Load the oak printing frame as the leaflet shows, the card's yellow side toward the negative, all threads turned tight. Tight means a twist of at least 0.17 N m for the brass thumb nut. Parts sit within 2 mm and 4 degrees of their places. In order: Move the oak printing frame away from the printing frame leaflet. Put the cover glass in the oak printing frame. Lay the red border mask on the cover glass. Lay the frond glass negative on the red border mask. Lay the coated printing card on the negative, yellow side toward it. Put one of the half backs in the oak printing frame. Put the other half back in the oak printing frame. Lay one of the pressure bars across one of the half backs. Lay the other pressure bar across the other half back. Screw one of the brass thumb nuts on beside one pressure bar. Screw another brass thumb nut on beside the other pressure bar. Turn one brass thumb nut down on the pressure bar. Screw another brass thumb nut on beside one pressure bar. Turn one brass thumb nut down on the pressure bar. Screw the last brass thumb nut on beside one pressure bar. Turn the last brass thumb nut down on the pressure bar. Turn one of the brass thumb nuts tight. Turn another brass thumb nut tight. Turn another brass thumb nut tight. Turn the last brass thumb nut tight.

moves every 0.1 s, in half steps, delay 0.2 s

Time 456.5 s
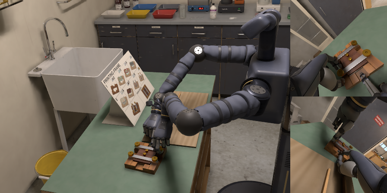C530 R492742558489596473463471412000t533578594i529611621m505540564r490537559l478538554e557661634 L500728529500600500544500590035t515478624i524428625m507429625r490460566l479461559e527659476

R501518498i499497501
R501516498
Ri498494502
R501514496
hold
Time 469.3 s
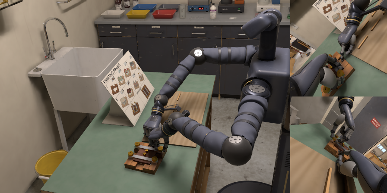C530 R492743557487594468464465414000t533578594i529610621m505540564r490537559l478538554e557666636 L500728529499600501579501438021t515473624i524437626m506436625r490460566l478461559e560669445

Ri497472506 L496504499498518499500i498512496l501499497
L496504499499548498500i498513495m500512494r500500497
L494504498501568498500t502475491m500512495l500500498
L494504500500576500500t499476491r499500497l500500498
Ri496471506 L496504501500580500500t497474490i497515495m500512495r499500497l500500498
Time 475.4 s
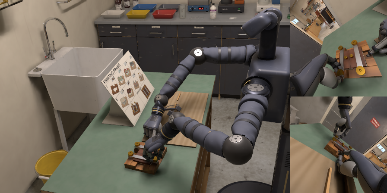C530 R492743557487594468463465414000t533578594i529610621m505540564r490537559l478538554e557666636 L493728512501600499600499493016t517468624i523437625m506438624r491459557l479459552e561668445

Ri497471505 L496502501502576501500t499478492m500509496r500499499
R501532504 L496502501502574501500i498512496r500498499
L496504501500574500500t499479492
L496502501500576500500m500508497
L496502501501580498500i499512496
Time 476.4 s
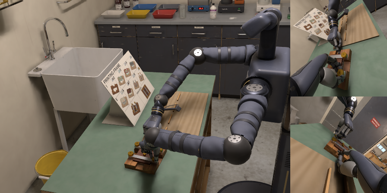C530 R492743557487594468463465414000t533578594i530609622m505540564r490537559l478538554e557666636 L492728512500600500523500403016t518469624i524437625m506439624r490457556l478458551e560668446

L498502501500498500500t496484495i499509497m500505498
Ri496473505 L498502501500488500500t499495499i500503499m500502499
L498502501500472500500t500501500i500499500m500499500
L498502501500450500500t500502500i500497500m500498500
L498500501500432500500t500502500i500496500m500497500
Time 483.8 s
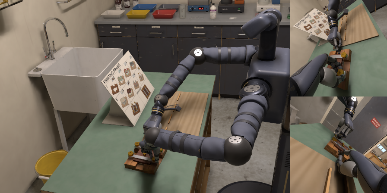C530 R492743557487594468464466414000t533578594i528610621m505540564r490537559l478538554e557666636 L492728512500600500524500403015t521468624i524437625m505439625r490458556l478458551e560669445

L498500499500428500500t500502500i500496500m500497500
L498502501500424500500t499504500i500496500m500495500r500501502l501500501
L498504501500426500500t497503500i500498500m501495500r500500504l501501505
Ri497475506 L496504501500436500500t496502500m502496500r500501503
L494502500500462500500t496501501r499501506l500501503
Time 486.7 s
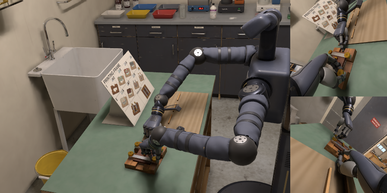C530 R492743557487594468463466414000t533578594i529610621m505540564r490537559l478538554e557666636 L492728512500600500539500408015t522468624i523437626m506440624r490460558l479460553e563668444

L500502500t490474489m501509496l500499499
Lt489475490i497515495r499499499
L498502501499498498500t495485495i499509497m501506497r500499500
L498502499499486498500t499497499i500502499m500501499r500501500l500501500
Ri497473505 L498502499500476500500t500501500i500499500m499499500
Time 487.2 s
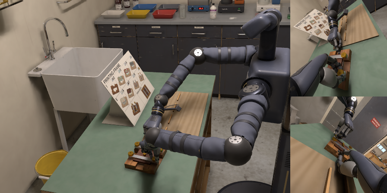C530 R492743557487594468464466414000t533578594i529610621m505540564r490537559l478538554e557666636 L492728512499600501523501403014t522468623i524438626m505441625r490458556l478458551e560669445

L500500500500474500500t500502500i500498500m499498500
L498492501500474500500t500503500i500497500m500497500
L494478500498478499500t499506500i500494500m500493500r500500501l501500501
Ri496473505 L487470503498476499500t496507501i499493500m501490500r500500504l501501503
L478478506500458500500t494504501m501493500r500500507
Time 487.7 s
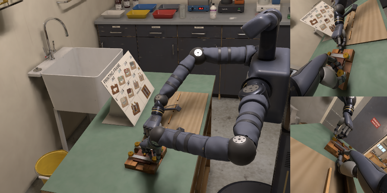C530 R492743557487594468463466414000t533578594i529610621m505540564r490537559l478538554e557666636 L493727512500600501541501409020t523471624i525435626m504437625r490459556l478459551e563667444

L472490511501440498500t494502500l500501506
L468498512501430498500m501500500r500500504
L465502515500424500500
Ri497474505 L462502516500420500500r500500502l500500502
L462502516500416500500t499500500
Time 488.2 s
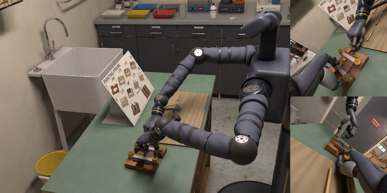C530 R492743557487594468463466414000t533578594i528610621m505540564r490537559l478538554e557666636 L488722514501600500576499435034t516477624i524428626m506429625r490459564l478461557e563667444

L460504516500410500500
L456504517498402499500e413526557
L453504518498398499500
L453502518498398499500
Ri497474505 L458504517498400499500
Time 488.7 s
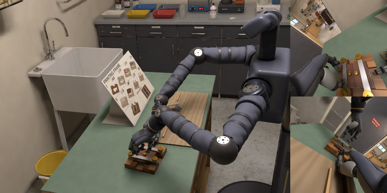C530 R492743557487594468463466414000t533578594i528610621m505540564r490537559l478538554e557666636 L479722518501600501599499510034t515477624i524428626m506429625r490459566l478461559e548673453

L458504517498404499500
L465508515499416498500e438514588
L473516513499438498500e455504571
L481522507498460499500e475502543
L489528503498480499500e487500523
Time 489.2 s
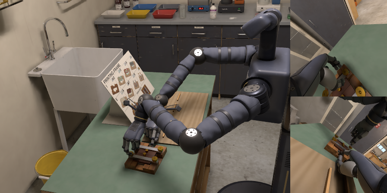C530 R492743557487594468463466414000t533578594i529610621m505540564r490537559l478538554e557666636 L468722522499600501555499584034t515477624i524428626m506429625r490459566l478461559e527679476

L494528498499492498500e495500509
L496520501
L496512501
hold
hold
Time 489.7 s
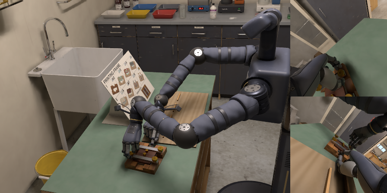C530 R492743557487594468463466414000t533578594i529610621m505540564r490537559l478538554e557666636 L466728523500600500537500593034t515477624i524428626m506429625r490459566l478461559e523679483

L496504499
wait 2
Lt500498500i500504500m500503500
Lt500490500i500511500m500511500
Lt500493499i500504499m500503499l501500500
Lt500500501i500503500m500502500
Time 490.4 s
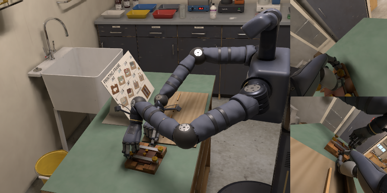C530 R492743557487594468463466414000t533578594i529610621m505540564r490537559l478538554e557666636 L466728523500600500537500593030t515476624i524431626m506431625r490459566l478461559e523680483

Ri497474506 Lt500498499i500504499m500503499
Lt502483495i499511497m500510497r500500498l500500499
Lt503470488i497517494m499516493r500500497l500500497
Li497516494
L496502501500506500500t504472489i497516495r500500497l501500498
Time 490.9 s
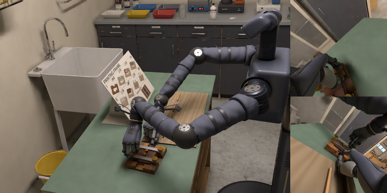C530 R492743557487594468463466414000t533578594i529610621m505540564r490537559l478538554e557666636 L466728523500600500537500593018t515469623i524437625m506437625r490459565l479461559e524680483

L494502498500544500500i498517494r500500497l501499498
L494504498500588500500t504473489l501499498
L494504498500612500500t502479492i498512496m501510496r500500497l500500498
Ri496473505 L494504498500616500500t501477491i497512496l500500498e564476412
L494504498502614499500t500476491i497513496m501510496r499499497l500500498
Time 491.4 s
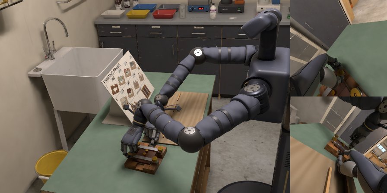C530 R492743557487594468463466414000t533578594i529611621m505540564r490537559l478538554e557666636 L466728523500600500573500568015t517469624i525438625m505439624r491460560l479460555e528679475

R501532502i497473505 L496504501502612499500t499474490i497514495l500499498
Ri497473505 L496504501502602501500t498476491
L496504501502588501500t498477491i498514495r500499499l500499499
L496502501502580501500t497478492i498513495m500509496
L496502501500578500500t497479492r500499499
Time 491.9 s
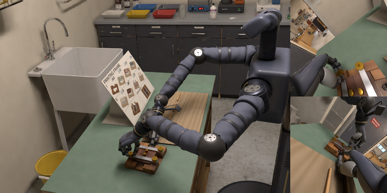C530 R492743557487594468463465414000t533578594i529610621m505540564r490537559l478538554e557666636 L466728523500600500597500475016t518468624i524437625m506439624r490459557l479459552e542674458

L496504501500576500500r500499499
L496504501500576500500t496479492
L496502501500582500500t496478491
L496502501500588500500
L497502503502582501500t495477491i498515495m500510496
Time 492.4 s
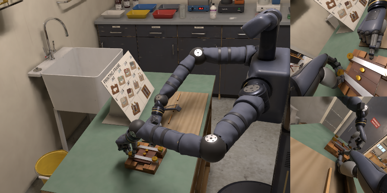C530 R492743557487594468463465414000t533578594i529610621m505540564r490537559l478538554e557666636 L466728523500600500557500418016t519468624i524437625m506439624r490458556l478458551e543675457

L497502503502550501500t494476491
L498502501500520500500t494476490
hold
Lt493477491i498514495m501508496
L498502501499498498500t495484495i499510497m500506498
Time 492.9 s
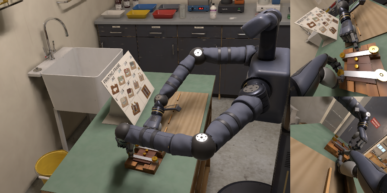C530 R492743557487594468463465414000t533578594i529610621m505540564r490537559l478538554e557666636 L466728523499600501513501401015t519469624i524437625m505440624r490457556l478458551e536678464

Ri497474505 L498502501499488498500t498495499i500503499m500502499
L498502501500472500500t500501500i500499500m500499500
L498502499500446500500t500501500i500497500m500498500
L498502499498424499500t500502499i500496500m500497500
L498502499500416500500t500502500i500496500m500497500
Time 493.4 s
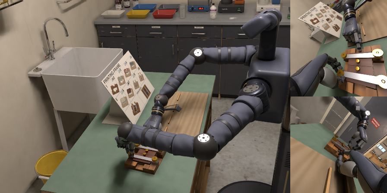C530 R492743557487594468463465414000t533578594i529610621m505540564r490537559l478538554e557666636 L466728523500600500529500404019t519471624i524436625m505438625r490457556l478458551e537677463

L496504501502418501500i500498500
L496504501502436501500t500501500
L496504501500468500500t499501500m500498500r500501502l500501501
Ri496473506 L496504501500490500500t498501500r500503503l500502504
Lm501498500r500502506l500501503
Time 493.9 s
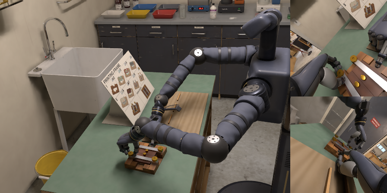C530 R492743557487594468463465414000t533578594i529610621m505540564r490537559l478538554e557666636 L466728523500600500582500442025t518473624i524432625m505435625r490458556l478458551e544674456

L496504499t498501500r500501504l501501505
Lm501499500r500500503
Lr500500502l501501504
Ri497472505 Lr500500502l500500502
Lr500500502l500500502
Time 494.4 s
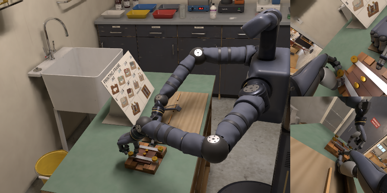C530 R492743557487594468463465414000t533578594i528611621m505540564r490537559l478538554e557666636 L466728523499600500583501444028t516475624i524432625m506432625r490460563l479461558e545674456

Lt499494500i500505500m500504500r500500503
Lt499491500
Lt500496500i500505500m500504500
Lt500502500i500505500m500504500
Lt500496499i499503499m500502499
Lt502480494i498508497m499508497r500499498l500500498
Lt504467487i497514495m499513494r500500497
